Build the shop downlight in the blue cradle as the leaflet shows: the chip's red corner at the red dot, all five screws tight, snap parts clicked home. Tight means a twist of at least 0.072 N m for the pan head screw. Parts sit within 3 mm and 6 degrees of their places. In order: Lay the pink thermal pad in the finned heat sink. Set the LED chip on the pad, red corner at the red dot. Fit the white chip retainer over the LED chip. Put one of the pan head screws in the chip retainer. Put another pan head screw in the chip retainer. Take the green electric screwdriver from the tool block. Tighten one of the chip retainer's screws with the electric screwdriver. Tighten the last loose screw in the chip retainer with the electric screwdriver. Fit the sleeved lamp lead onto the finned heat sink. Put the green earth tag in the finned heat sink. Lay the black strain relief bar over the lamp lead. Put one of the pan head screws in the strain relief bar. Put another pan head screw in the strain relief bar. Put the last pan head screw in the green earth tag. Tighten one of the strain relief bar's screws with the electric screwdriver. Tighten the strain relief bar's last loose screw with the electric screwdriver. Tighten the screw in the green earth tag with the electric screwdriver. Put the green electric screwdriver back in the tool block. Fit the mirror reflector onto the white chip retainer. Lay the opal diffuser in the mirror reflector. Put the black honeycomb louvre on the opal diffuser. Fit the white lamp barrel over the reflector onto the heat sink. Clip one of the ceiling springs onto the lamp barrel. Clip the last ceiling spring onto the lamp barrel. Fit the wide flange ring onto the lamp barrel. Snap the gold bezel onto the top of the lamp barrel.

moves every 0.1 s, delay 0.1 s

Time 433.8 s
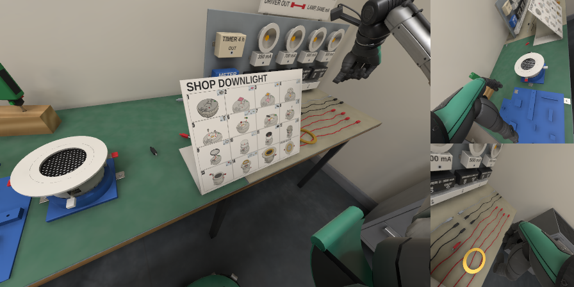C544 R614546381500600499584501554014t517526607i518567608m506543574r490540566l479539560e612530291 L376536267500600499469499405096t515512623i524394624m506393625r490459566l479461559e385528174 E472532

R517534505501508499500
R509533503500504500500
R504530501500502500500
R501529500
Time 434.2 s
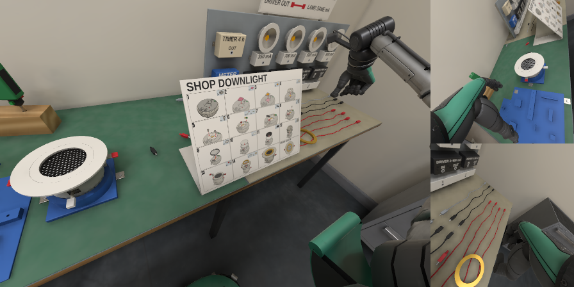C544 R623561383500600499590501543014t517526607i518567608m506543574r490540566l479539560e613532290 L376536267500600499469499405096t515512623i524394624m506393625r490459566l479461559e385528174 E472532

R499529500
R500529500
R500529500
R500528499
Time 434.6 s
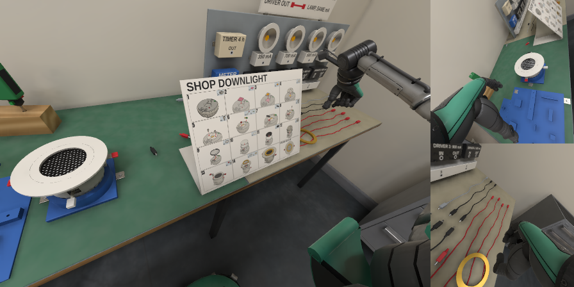C544 R623572383500600499590500543014t517526607i518567608m506543574r490540566l479539560e614534289 L376536267500600499469499405096t515512623i524394624m506393625r490459566l479461559e385528174 E472532

R500528500
R500529500
R500529500
R499529500
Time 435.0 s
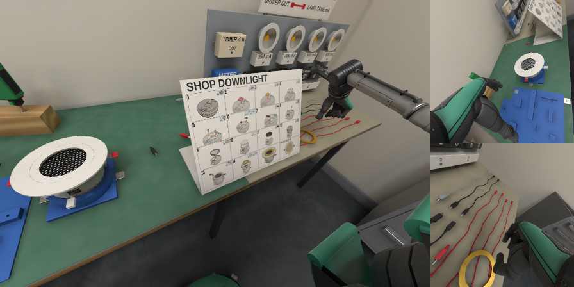C544 R623584383500600499590500543014t517526607i518567608m506543574r490540566l479539560e614535288 L376536267500600499469499405096t515512623i524394624m506393625r490459566l479461559e385528174 E472532

R500528500
R500526500
R500523500
R500517500
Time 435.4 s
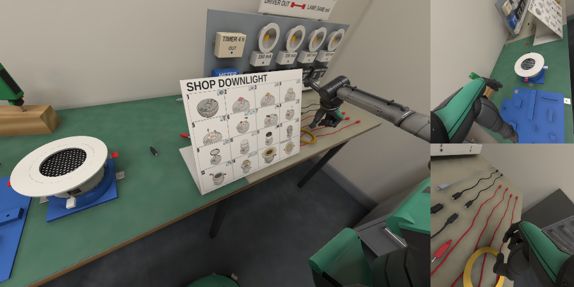C544 R623597383500600499590500543014t517526607i518567608m506543574r490540566l479539560e614536289 L376536267500600499469499405096t515512623i524394624m506393625r490459566l479461559e385528174 E472532

hold
hold
hold
hold
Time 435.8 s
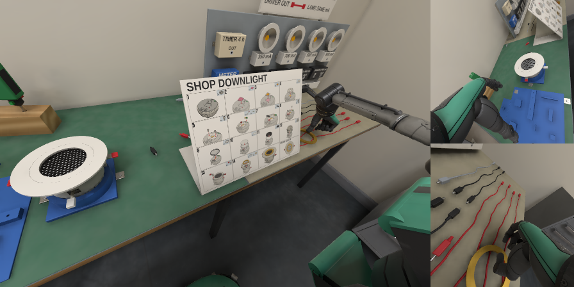C544 R623600383500600499590500543014t517526607i518567608m506543574r490540566l479539560e614536289 L376536267500600499469499405096t515512623i524394624m506393625r490459566l479461559e385528174 E472532

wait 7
R502504498
R502508496
R502510497
R501509499
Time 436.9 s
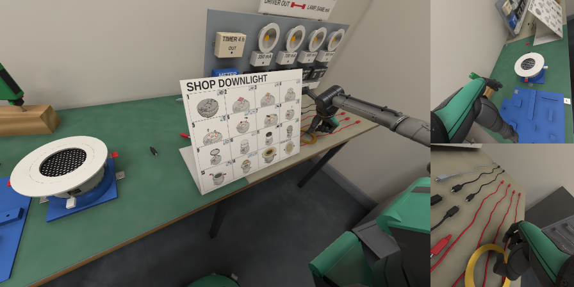C544 R623602382500600499590500543014t517526607i518567608m506543574r490540566l479539560e614536289 L376536267500600499469499405096t515512623i524394624m506393625r490459566l479461559e385528174 E472532

R500507500
R500504500
hold
R500500500
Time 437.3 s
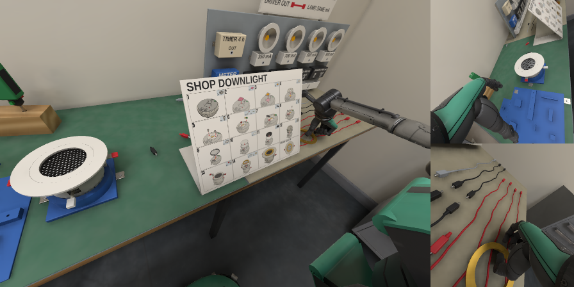C544 R623604382500600499590500543014t517526607i518567608m506543574r490540566l479539560e614537289 L376536267500600499469499405096t515512623i524394624m506393625r490459566l479461559e385528174 E472532

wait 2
Rt500505500i500495500
hold
Ri500495500
Rt500502500i500495500
Ri500495500
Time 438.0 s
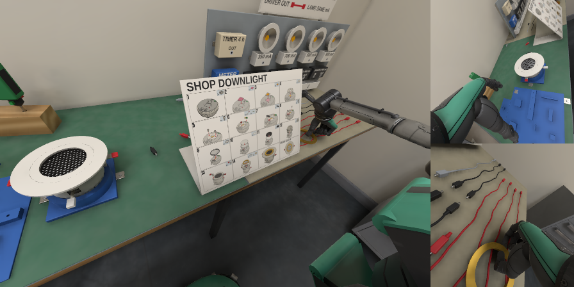C544 R623604382500600499590500543008t517531607i518563608m506543574r490540566l479539560e614537289 L376536267500600499469499405096t515512623i524394624m506393625r490459566l479461559e385528174 E472532

Rt501502500i501495500
Rt501503500i501495500
Rt500504500i501495500
Ri500497500
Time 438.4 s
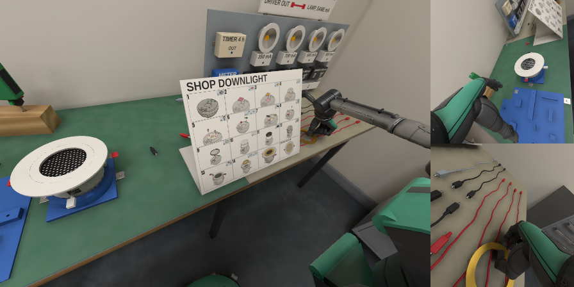C544 R623604382500600499590500543002t518533607i519557608m506543574r490540566l479539560e614537289 L376536267500600499469499405096t515512623i524394624m506393625r490459566l479461559e385528174 E472532

Rt500501498i500497498r500500499
Rt500503497i500496497m500500497r500500497l500500498
Ri501496497
Rt500505498i501495498m500500497r500500497l501500497
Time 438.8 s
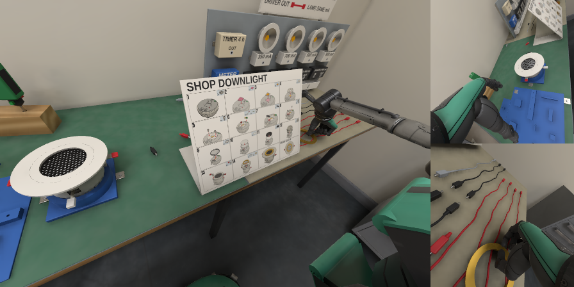C544 R623604382500600499590500543002t518534607i518556608m506544572r490540564l478539558e614537289 L376536267500600499469499405096t515512623i524394624m506393625r490459566l479461559e385528174 E472532

Rt500506498i501494497m500500497r500500497
Rt500506497i501493496m500500497r500500497l501501498
Rt501507497m500500497r500500497l500500498
Rt501508496i502492495m500500497l500500498
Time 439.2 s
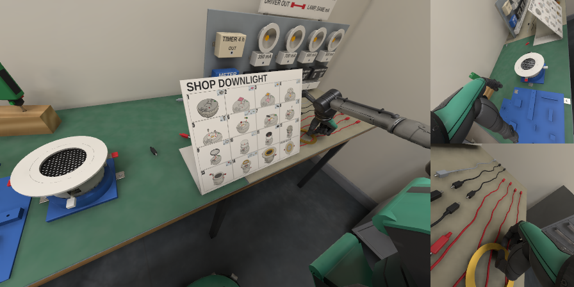C544 R623604382500600499590500543001t518534607i518556608m506544569r490540561l479540556e614537289 L376536267500600499469499405096t515513623i524394624m506393625r490459566l479461559e385528174 E472532

Ri502491495m500500497r500501497l500500498
R500496499
R500493499m500500497l500501498
R500490500m500501498r499501498
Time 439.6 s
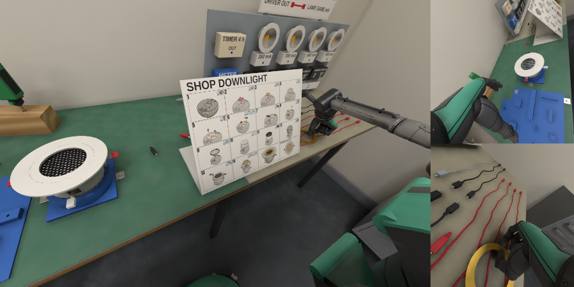C544 R623603382500600499590500543001t518534607i519556608m506544565r490541558l479540553e614536288 L376536267500600499469499405096t515512623i524394624m506393625r490459566l479461559e385528174 E472532

R500490500
R500493500
Rt500509495m500501499r500501499l500501499
hold
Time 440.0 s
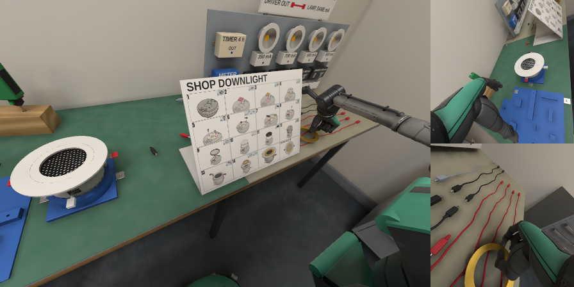C544 R623601382500600499590500543002t518534607i519556608m506545564r490542557l478540552e614536288 L376536267500600499469499405096t515513623i524394624m506393625r490459566l479461559e385528174 E472532

hold
hold
hold
hold
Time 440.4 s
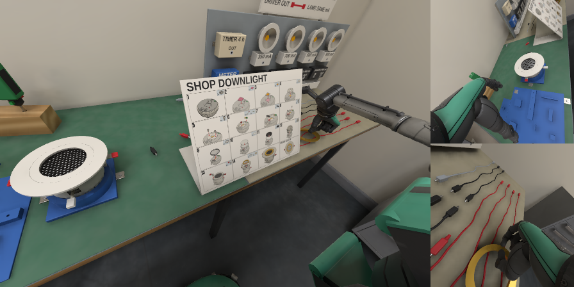C544 R623601382500600499590500543002t517534607i519556608m506545563r490542556l478541551e614536288 L376536267500600499469499405096t515512623i524394624m506393625r490459566l479461559e385528174 E472532

R500489501
R500476502500499500500
R500459504500498500500
R501449504500498500500
R501442505500498500500
